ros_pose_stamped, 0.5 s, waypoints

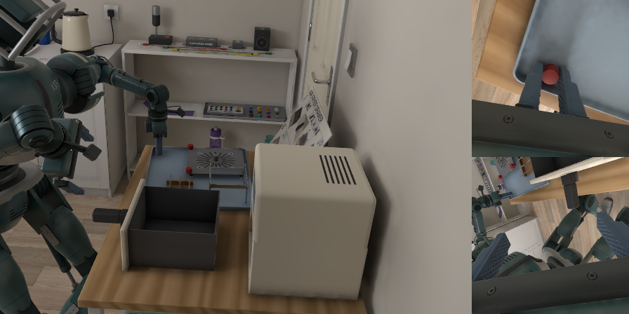R 409 -171 1079, -14 70 -70, 27 -65 -71, 110. L 191 452 802, -1 1 -100, 63 -77 -2, 20. Base. Camera 1090 -911 1587, -36 82 -44, 90 43 5
right_pose: {position: {x: 0.4090, y: -0.1713, z: 1.0790}, orientation: {x: -0.909, y: -0.152, z: 0.013, w: 0.387}}
right_gripper: {position: 0.1100}
left_pose: {position: {x: 0.1911, y: 0.4517, z: 0.8020}, orientation: {x: -0.942, y: -0.336, z: 0.001, w: 0.008}}
left_gripper: {position: 0.0201}
base: {forward: 0.0000, left: 0.0000, turn_left: 0.000}

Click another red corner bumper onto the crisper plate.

right_pose: {position: {x: 0.4087, y: -0.1711, z: 1.0789}, orientation: {x: -0.909, y: -0.152, z: 0.013, w: 0.387}}
left_pose: {position: {x: 0.2139, y: 0.4656, z: 0.8322}, orientation: {x: -0.942, y: -0.337, z: 0.001, w: 0.008}}
left_gripper: {position: 0.0000}
base: {forward: 0.0001, left: -0.0001, turn_left: 0.000}
